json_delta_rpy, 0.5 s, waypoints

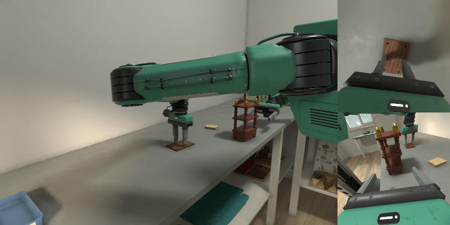R 489 -201 83, -17 95 -26, 98 17 0, 105. L 565 233 27, 0 0 -100, 99 17 0, 45. Base. Camera -189 743 371, 83 -50 -23, -52 -85 -3

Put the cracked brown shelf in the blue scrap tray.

{"left": {"position": {"x": 0.8, "y": -0.4, "z": -1.7}, "grip": 0.74}, "base": {"forward": 0.1, "left": 0.0, "turn_left": 0.0}}
